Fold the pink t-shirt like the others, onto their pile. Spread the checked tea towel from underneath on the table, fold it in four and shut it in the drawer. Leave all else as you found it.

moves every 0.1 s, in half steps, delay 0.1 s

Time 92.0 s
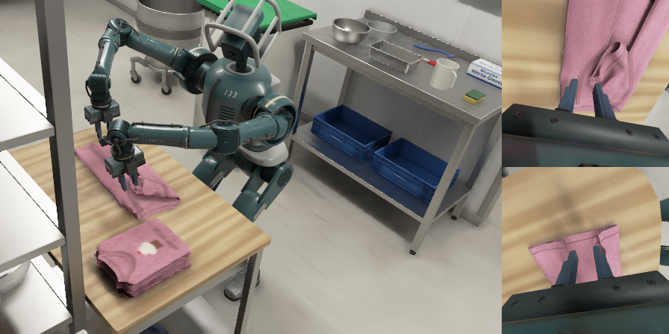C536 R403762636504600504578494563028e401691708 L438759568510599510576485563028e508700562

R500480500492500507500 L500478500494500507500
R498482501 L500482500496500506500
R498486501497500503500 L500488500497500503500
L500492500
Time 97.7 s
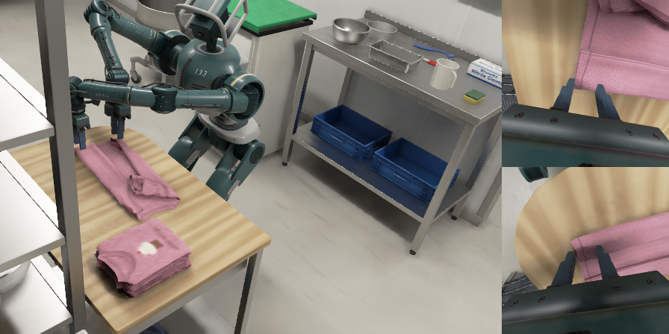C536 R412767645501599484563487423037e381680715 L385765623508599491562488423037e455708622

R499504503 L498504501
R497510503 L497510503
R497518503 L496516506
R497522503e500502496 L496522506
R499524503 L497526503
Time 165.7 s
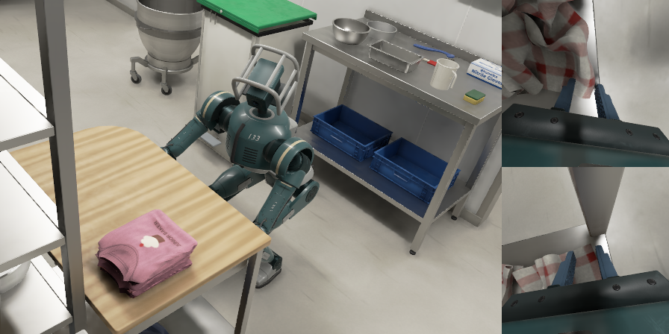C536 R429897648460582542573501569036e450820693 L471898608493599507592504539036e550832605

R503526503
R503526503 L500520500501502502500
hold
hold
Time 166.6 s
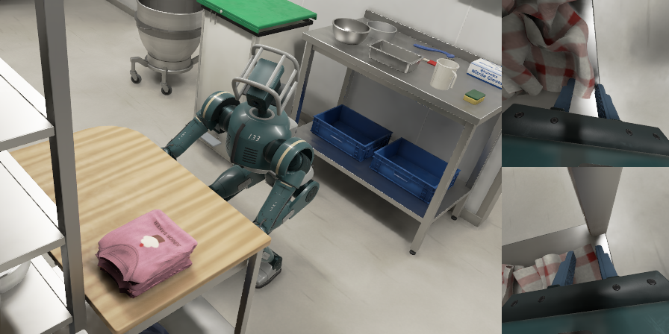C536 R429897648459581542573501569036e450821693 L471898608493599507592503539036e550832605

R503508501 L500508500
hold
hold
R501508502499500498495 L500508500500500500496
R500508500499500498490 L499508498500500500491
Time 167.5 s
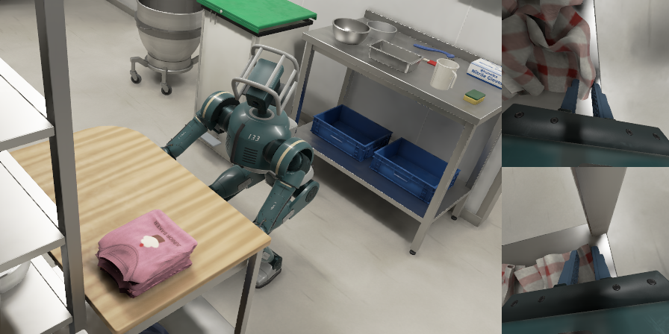C536 R428897647460582541573501569022e450820692 L471898607492599507592504539022e550832605

L499508498
R501508502501500497495 L500508500501500497495
L497508499
R501508502501500497497 L500508500502500499496
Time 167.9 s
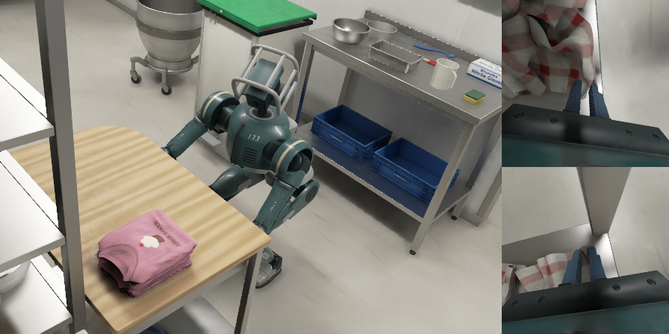C536 R428897647460582542573500569013e451820692 L470898607493599507592504539013e549831605

R500508500 L500508500500500500500
R500508500499500498497 L500508500500500500497
hold
R500508500
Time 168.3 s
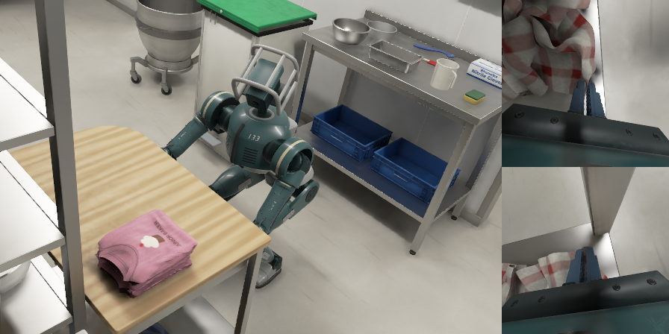C536 R428897646460582541573500569005e451820692 L469898607492599507592505539005e548831605

hold
hold
R501508502 L501508502501500497490
hold
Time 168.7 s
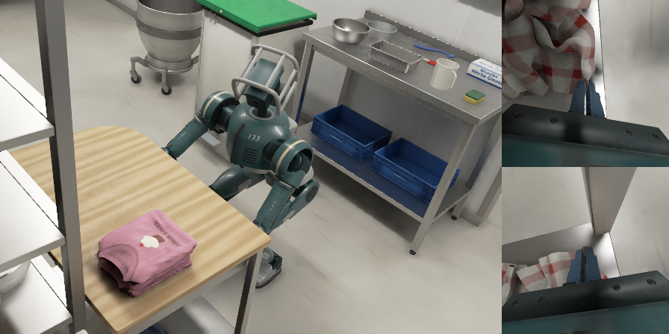C536 R428897646460582542573500569005e451820691 L469898607492599507592505539004e548831605

hold
L503508501
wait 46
R507498502 L508498505499496498500
R517488504499500498500 L515486507499494498500
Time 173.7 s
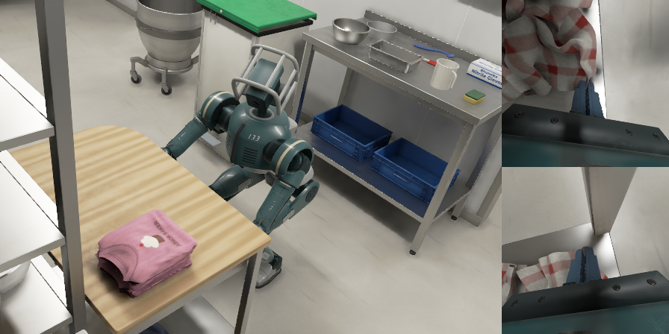C536 R428897646460582542573500569005e450820692 L469897607493599507592504539003e549831605

R528470507497500497495 L524468512499492496500
R537460512497500497500 L530458517499488496500
R542460516497500497500 L536460521498486494500
R546466521496500495500 L538466522498486494500
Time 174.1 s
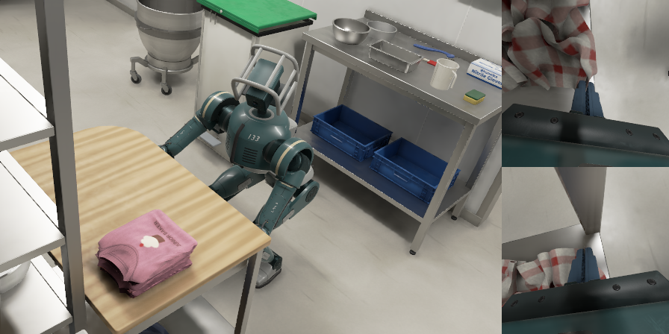C536 R434891648462583540572500569002e446820698 L475891610494600506589503546003e554833603

R546468525496500495500 L538468522498488494500
R545470528498500494500e483496530 L541470523496488495500
R540468528496500495500 L541468523497488497500
R537464529493502494500e478488532 L540464521497488497500
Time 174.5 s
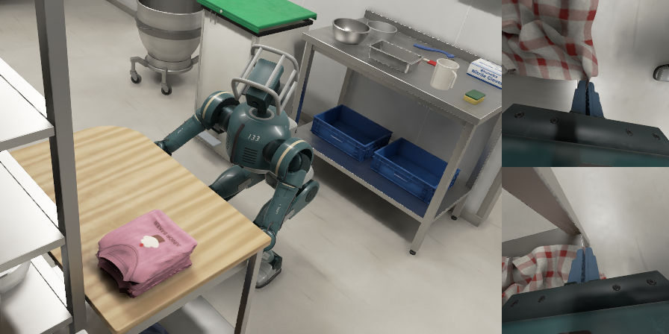C536 R444884654465586537572500569002e443819705 L483884615497600503584501554003e560834602

R535462532491502493500e470474533 L537462520497490499500
R533460530488500492500e463460531 L537460520497492499500
R533460530486500490500e461454532 L537460520497492499500
R530462529486500490500e468462535 L537462520496492500500
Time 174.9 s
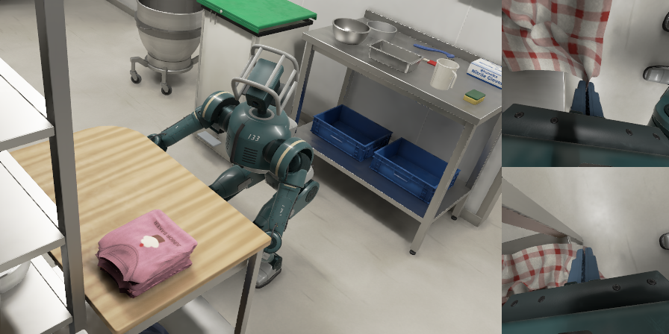C536 R451876660469590530572502569002e435812712 L491875619497600500580502559003e565835601

R530458529483500489500e478474543 L535458519496492501500e517490483
R530456527483500489500 L535456519496492501500e513476465
R526454524481498490500 L532454516494492502500e505466457
R523452521484498491500 L531452514495494504500e501462457
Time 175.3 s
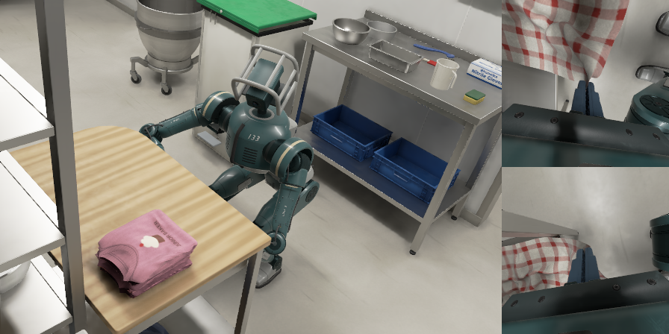C536 R457866666476595518572505569002e431807722 L499866623495600497577506564003e568831596

R520448518485500493500 L525448510497494503500e495458457
R515446516487500494500 L520446507497496503500e488454457
R509442514488498496500 L517442506497496503500e483448460
R507442512488498496500 L517442504497496503500e483444460
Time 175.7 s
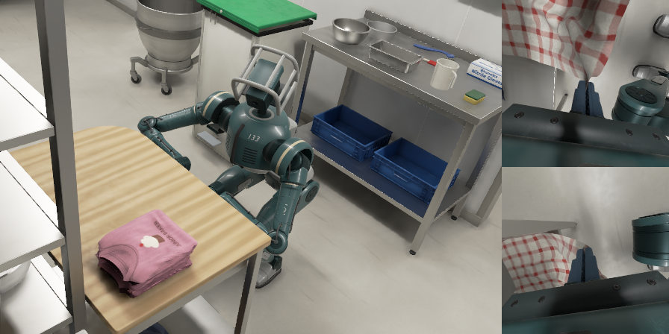C536 R461855670481598507572509569002e429803729 L503855625492599493574511567003e566822586

R506442511489500498500e484458521 L514442503497496503500e480440463
R504442511491500499500e485450516 L511442502497498503500e478438465
R500440511491498499500 L509442501497498503500e479434467
R500442511491498499500 L506442500497498503500e480430469
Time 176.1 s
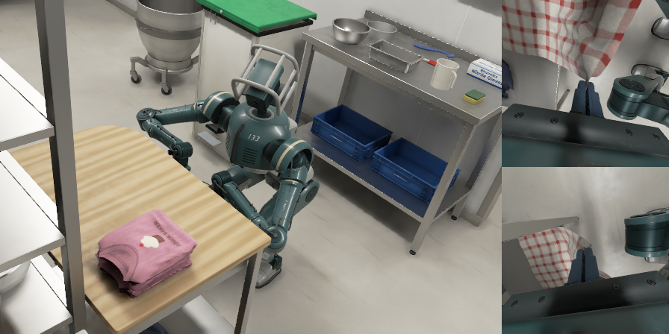C536 R462842672482598499572514568002e426794733 L506843626489599490572514568003e562808579

R498452507494500500500 L504452499497498503500e483436477
R497466503496500501500 L504466499e489448483
R498482501 L502482499498500501500e493472492
Le499490496
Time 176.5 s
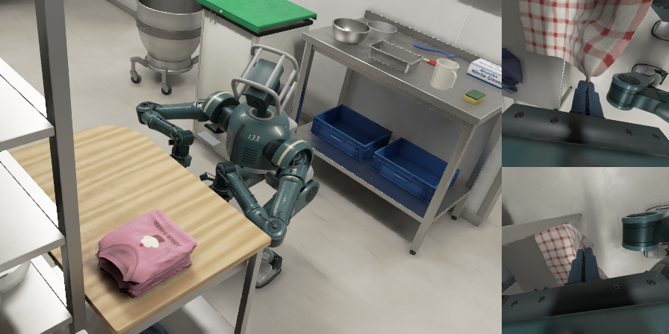C536 R461833674482598495571517568002e425791735 L507833626488598488571517568003e560798575

R500500500
hold
hold
hold
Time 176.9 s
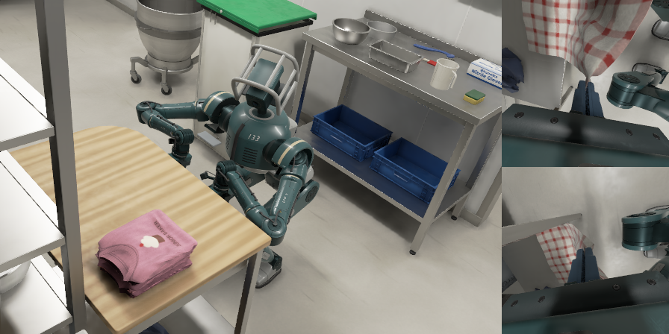C536 R461833674482598495571517568002e425791735 L507833626488598488571518568003e560798575

hold
hold
L500498500
R500496500 L500494500
R500488500e501488502 L500488500e502490499
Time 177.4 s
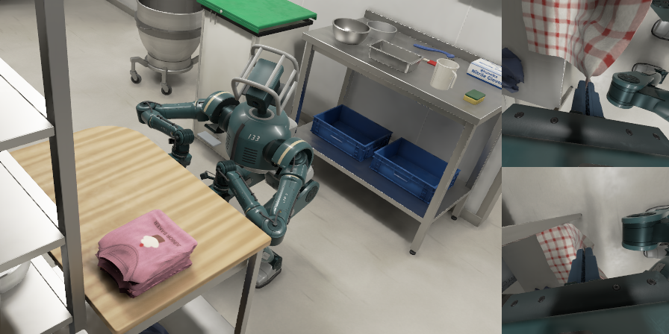C536 R461833674482598495571517568002e425791735 L507833626488598488571517568003e559797575

R500480500e501480502 L500482500e502482499
R500476500e501472502 L500476500e502474499
R500472500e501468502 L500470500e502468499
R500462500e500462500 L500462500e502462499
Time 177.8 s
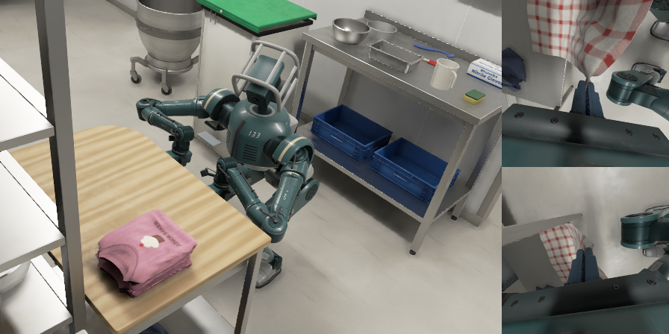C536 R461828674482598495571517568002e425785735 L507828626487598488571518568003e560792575

R500456500e500456500 L500458500e502456499
R500452500e500454500 L500452500e499454498
R500444500e499448498 L500444500e499448498
R500444500e499450498 L500444500e497450499
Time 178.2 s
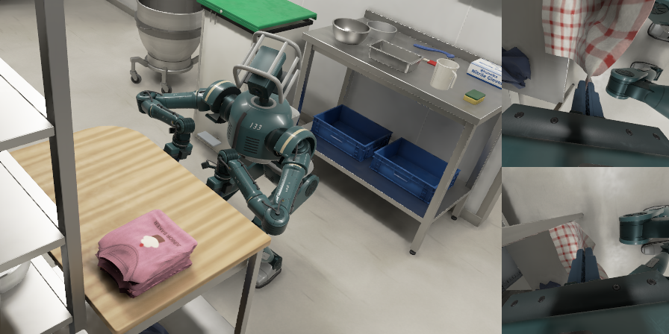C536 R461817674482598495571517568002e425775735 L507817626487598488571517568003e559782575

R500446500e499450498 L500448500e499450498
R500452500e500452500 L500452500e500452500
R500452500e500452500 L500452500e500454500
R500454500e500454500 L500452500e500454500
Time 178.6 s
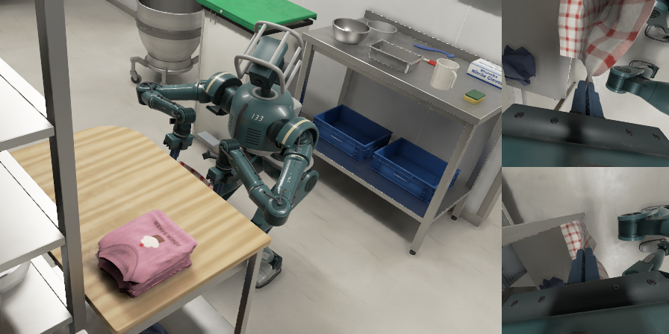C536 R461806674482598495571517568002e425765735 L507806626487598488571518568003e559772575

R500454500e500454500 L500454500e502454499
R500456500e500454500 L500456500e502454499
R500454500e500454500 L500454500e502454499
R500452500e500454500 L500454500e502454499
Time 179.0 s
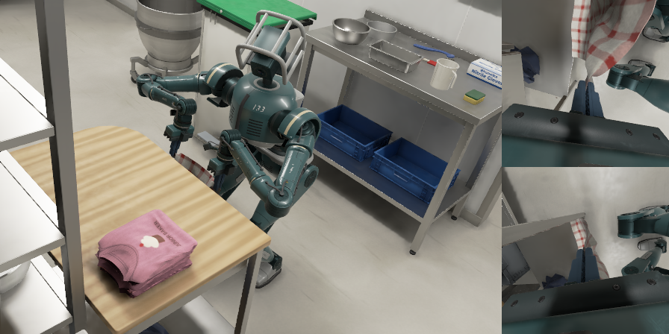C536 R461797674482598495571517568002e425755735 L507797626487598488571518568003e559762575

R500452500e500454500 L500452500e502454499
R500452500e500452500 L500452500e502452499
R500456500e500454500 L500456500e502454499
R500456500e500454500 L500456500e502454499
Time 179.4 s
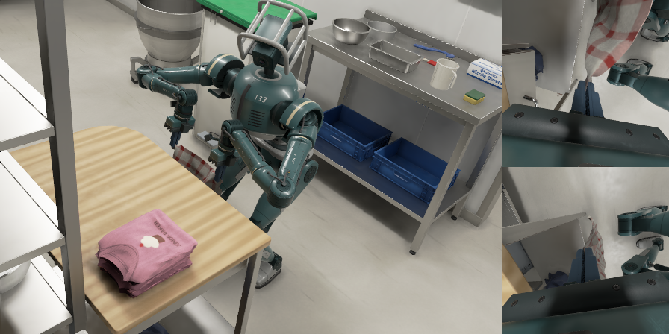C536 R461787674482598495571517568002e425745735 L507787626487598488571518568003e559752575

R500452500e500452500 L500452500e502454499
R500450500e500452500 L500450500e500452500
R500454500e500454500 L500454500e502454499
R500456500e500454500 L500456500e502454499
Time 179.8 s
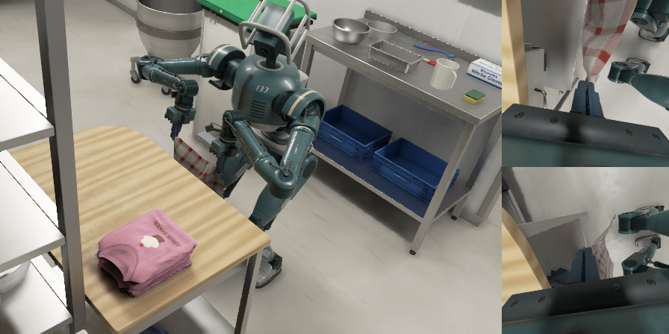C536 R461777674482598495571517568002e425735735 L507777626487598488571518568003e559742575

R500454500e500454500 L500454500e502454499
R499452498e500452500 L500452500e500452500
R500452500e500452500 L500452500e500452500
R500454500e500452500 L500454500e502454499
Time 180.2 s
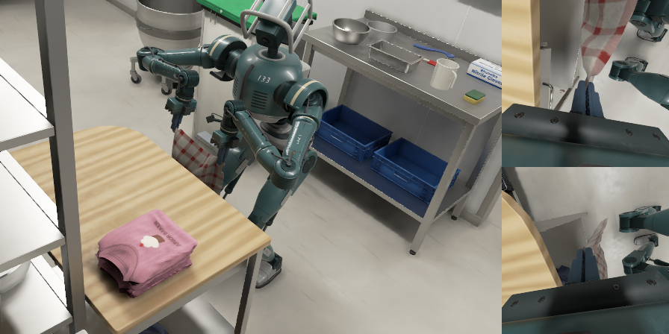C536 R461767674482598495571517568002e425725735 L507767626487598488571518568003e559732575

R500452500e500452500 L500452500e500452500
R500454500e500454500 L500454500e500454500
R500452500e500454500 L500452500e500454500
R500452500e500454500 L500452500e500454500
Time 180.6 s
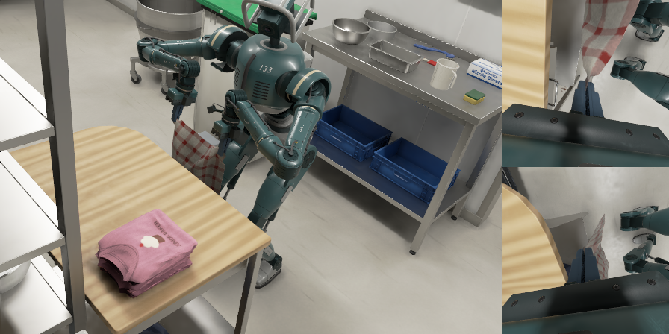C536 R461757674482598495571517568002e425715735 L507757626487598488571518568003e559722575

R500452500e500452500 L500452500e500452500
R500454500e500454500 L500454500e500452500
R500454500e500454500 L500454500e502454499
R500454500e500452500 L500454500e502454499
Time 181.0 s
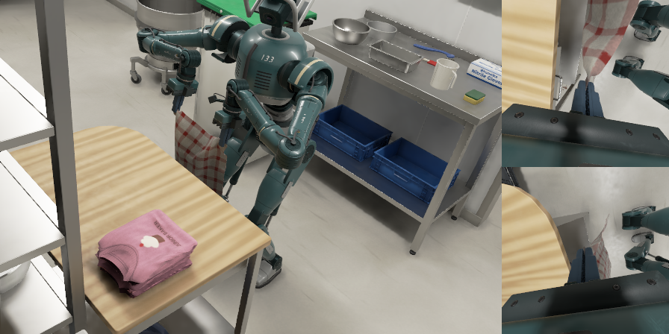C536 R461747674482598495571517568002e425705735 L507747626487598488571518568003e559712575

R500454500e500452500 L500454500e502454499
R500456500e501454502 L500456500e502454499
R500460500e501456502 L500460500e502456499
R500468500e501462504 L500468500e504462500
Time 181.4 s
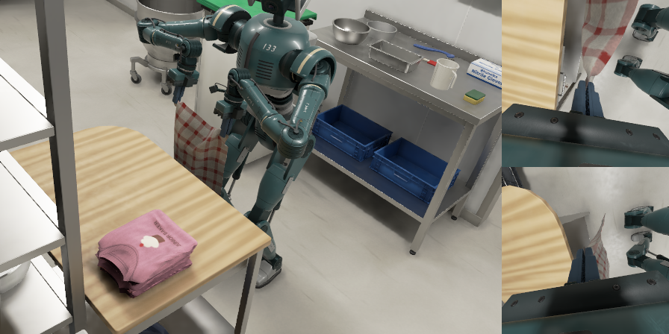C536 R461738674482598495571517568002e425696735 L507738626488598488571518568003e559703575

R500474500e501470502 L500474500e503470501
R500480500e501478502 L500480500e501480497
R500486500 L500486500e499488498
hold
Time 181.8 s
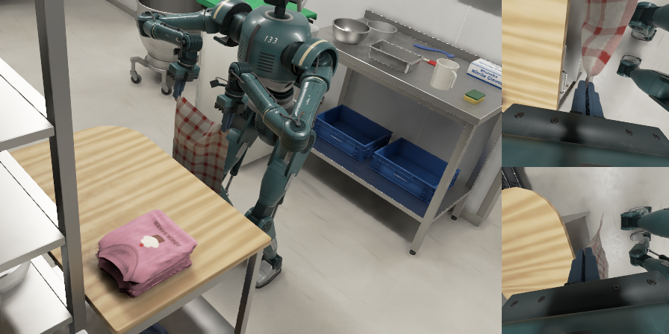C536 R461734674482598495571517568002e425691735 L507734626487598488571518568003e560698575

hold
hold
hold
hold
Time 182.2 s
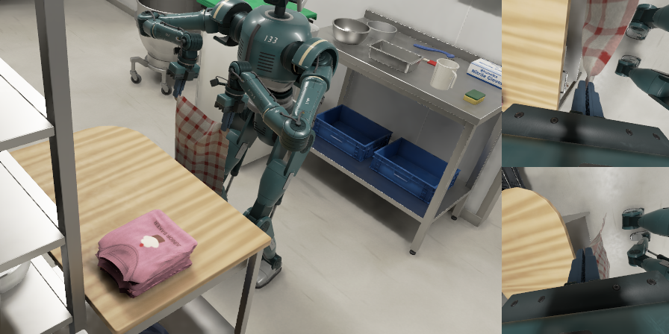C536 R461733674482598495571517568002e425691735 L507733626487598488571518568003e560698575

hold
hold
hold
hold
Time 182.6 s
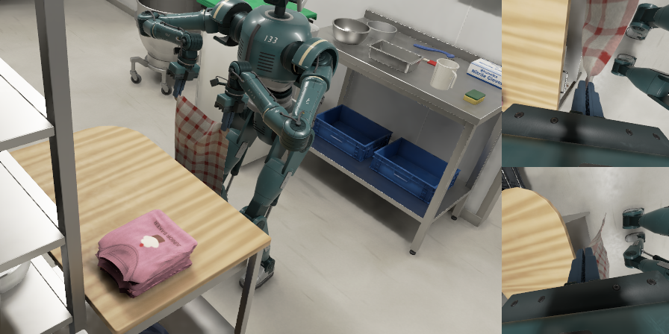C536 R461733674482598495571517568002e425691735 L507733626487598488571518568003e560698575

R499484498496500501500e496480500 L501484497499500503500e502476493
R499464496494500502500e493462498 L502464493497500503500e499450485
R497442493493500505500e492450495 L503442486496500506500e500424483
R498430490491500505500e493440492 L504430482494500507500e504410483
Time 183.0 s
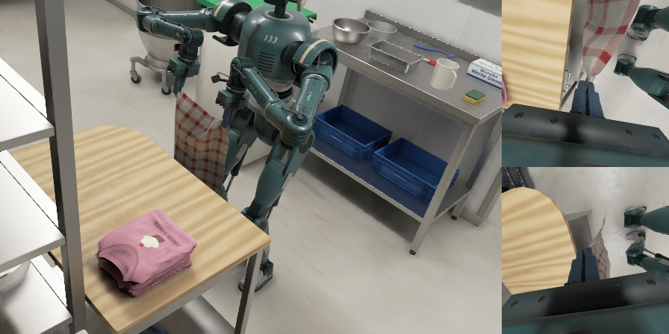C536 R461726673480598491571520567002e424684734 L508726624485598486571521568003e560689573

R498422488490498508500e493436494 L503424480493500509500e513402484
R495420487488498509500 L500422478491500510500
R492420486488500509500e499432498 L500422477491500510500e528402496
R492422484488500509500e503422503 L498422477491500510500e532406499
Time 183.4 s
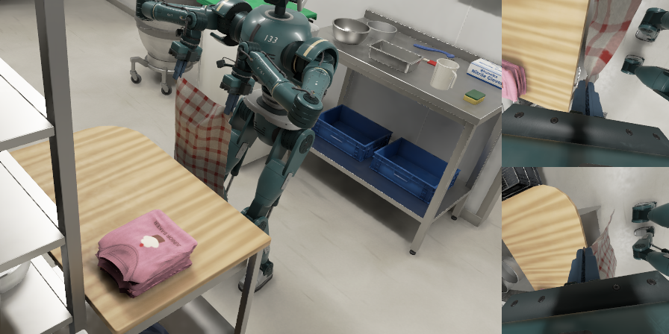C536 R460710670475595483569530566002e423671733 L508710620478596480569530566003e563669570

R492422484489500511500e505430502 L497420475489498511500
R492422484489500511500e509442501 L497422475489500511500e527444503
R489422483487500511500e511444502 L496424474488500513500e534442506
R491422482488500513500e511448502 L496422474488500513500e533448507
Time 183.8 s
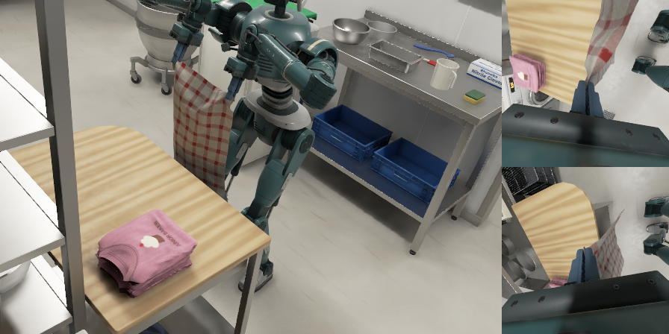C536 R458694666468591476566540563002e425657733 L507694614471592472566540563003e570655571

R489420481486500514500e515446505 L496422472486500514500
R488422479486500514500e517448504 L495424470486500514500e531462510
R485422476487500516500e515456501 L490422467487500516500e537456512
R485422476487500516500e516456503 L490422467487500516500e532464511
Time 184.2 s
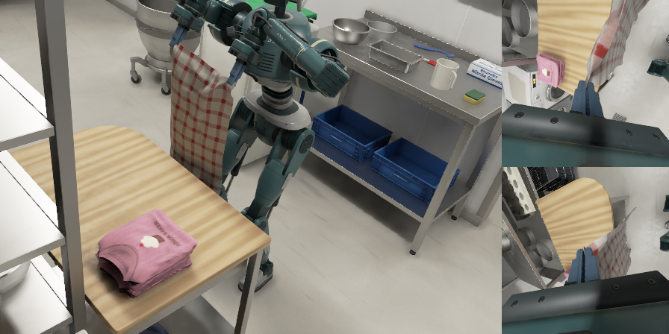C536 R455677662458585467562553558002e428647734 L506677608462585464561553559003e577646573

R479422474485500516500e518456508 L487424466485500516500e522476509
R477426472483500517500e517464504 L482426464483500517500e515482507
R473428467483500517500 L477428462483498517500
R470430464483500517500 L473430457483498517500
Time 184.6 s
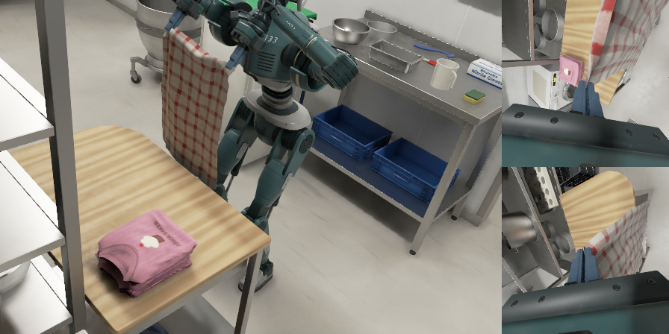C536 R450661656449575458555566552002e431639734 L503661601452575455554566552003e580642575

R464434460483500517500 L468436454483500517500
R461440459485500516500 L464442456483502517500
R466454466489500515500 L469454463487500516500
R475468473490500512500 L476466471492500512500
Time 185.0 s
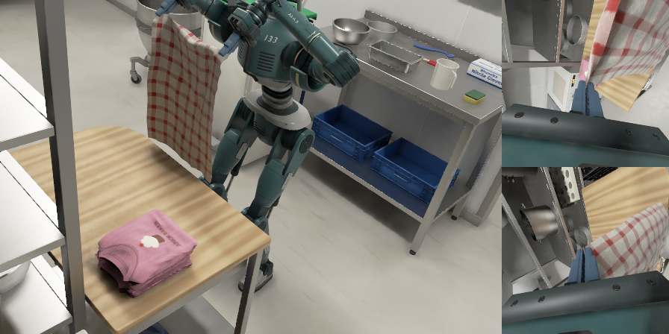C536 R443649647441564451547576545002e432637732 L496649592445564447546577544003e581641575

R486482486 L487482483
hold
L498500501498500501500
hold
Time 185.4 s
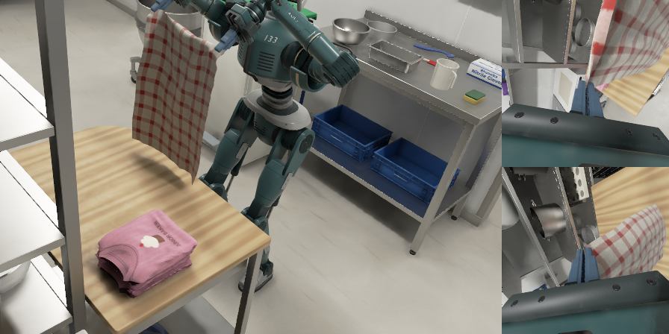C536 R441647646439561449544579542002e432637731 L495647590443562446544579543003e580641575

hold
hold
hold
hold
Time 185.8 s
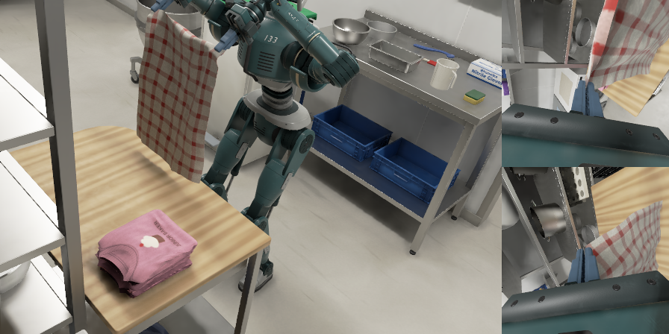C536 R441647646439561449544579542002e432637731 L495647590443562446544579543003e580641575

hold
hold
hold
hold
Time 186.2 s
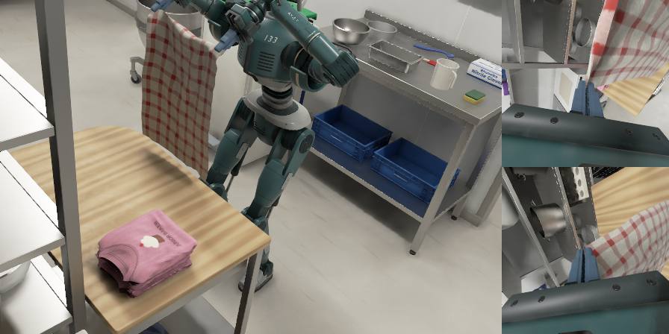C536 R441647646440561449544579542002e432637731 L495647590443562446544579543003e580641575

hold
hold
hold
B501500500
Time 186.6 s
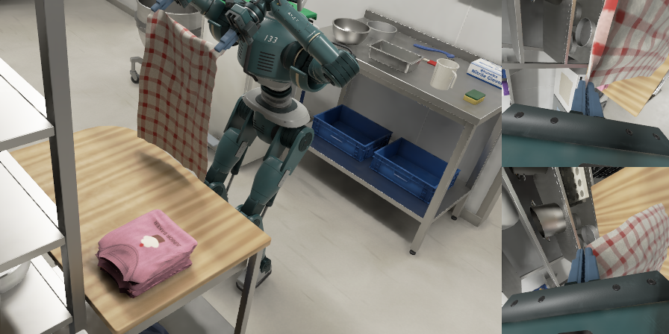C536 R441647646440561449544579542002e432637731 L495647590443562446544579543003e580641575

B509501500
B523502500
B539503501
L495504493 B550504501
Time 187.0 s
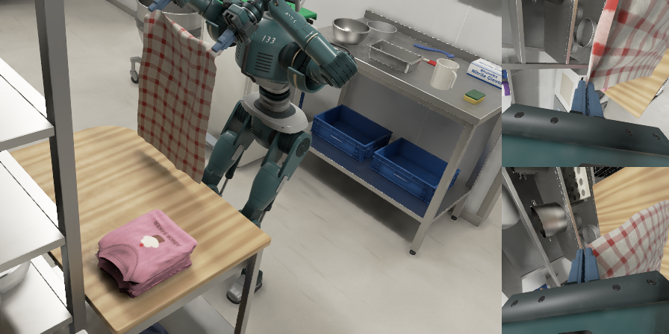C536 R436646640439561449544579542002e426637725 L490646584443561445544579542003e575641569

R496502495 B556505502
B553504501
B544503501
B530502501
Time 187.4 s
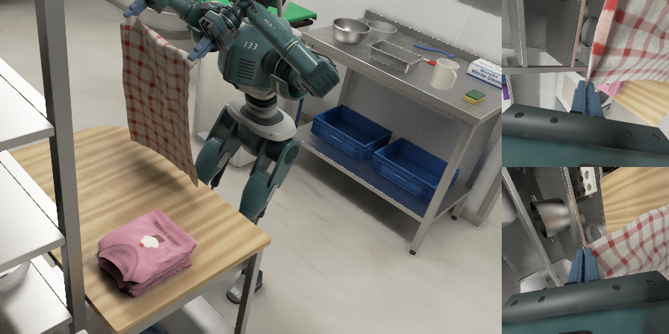C536 R421647622440562449544579543002e412637708 L475647566443562446544579543003e561641553

B513502501
hold
hold
hold
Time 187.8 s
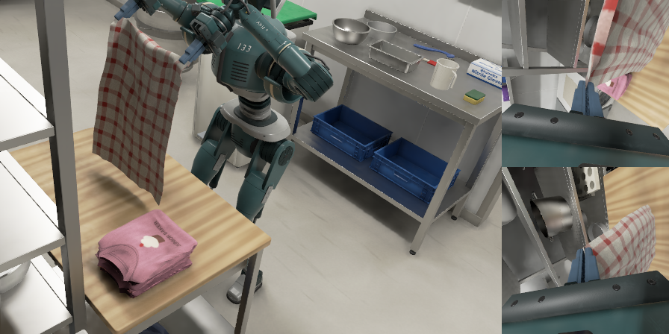C536 R420646620440561449544579543002e410637705 L474647564443561445544579543003e559641550

hold
hold
hold
hold
